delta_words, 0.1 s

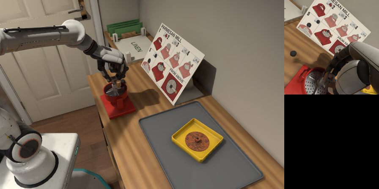R -159 603 820, 0 100 -2, 90 0 43, 23, tips 21 44 176, 34 89 178, 8 89 178, -14 61 79, -31 59 72. Camera 786, -3 66 75, 100 4 0

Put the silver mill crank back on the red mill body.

R down 5 ccw 1 close 15t501514496i499492498m500493498r500500500l501500500
